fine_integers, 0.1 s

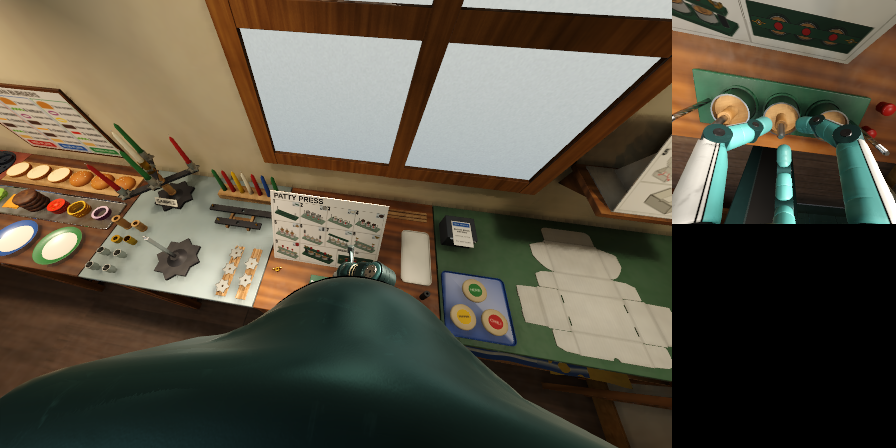R 314 -1 101, 1 0 -100, -35 -94 -1, 34, tips 0 -25 152, 21 12 152, -22 13 152. Base. Camera 96 12 887, 50 9 -86, 17 -99 0
31410,-73,10133,-30892,5530,-221,3358,0,-2512,15248,2134,1232,15217,-2209,1276,15194,0,0,0

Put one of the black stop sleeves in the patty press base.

32682,-2786,12928,-30713,6054,-175,3336,0,-2524,15246,2149,1237,15213,-2213,1304,15189,-3,-1,0
